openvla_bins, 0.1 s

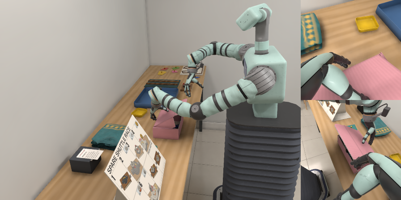R 280 -54 1599, 53 84 13, -83 54 -10, 81, tips 13 -11 103, 18 87 105, 4 89 105. L 68 89 1592, 63 47 62, 77 -48 -42, 81, tips 14 7 103, 17 -89 104, 4 -90 105. Base. Camera 821, -6 -91 -40

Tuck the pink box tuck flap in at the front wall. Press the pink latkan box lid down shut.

128 134 113 123 140 120 255 128 128 128 128 128 128 128 128 128 128 128 128 128 128 128 255 128 128 128 128 128 128 128 128 128 128 128 128
